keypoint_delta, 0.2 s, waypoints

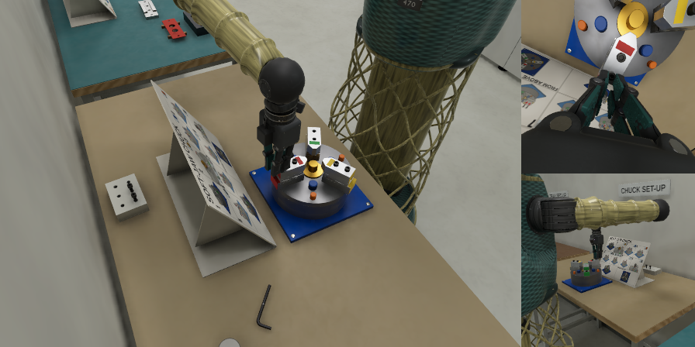R 45 664 597, 1 100 -1, 58 -1 -82, 11. Base. Camera 832, 1 76 65, 100 -1 0

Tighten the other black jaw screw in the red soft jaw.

R497501514521499497477500507 B500500500
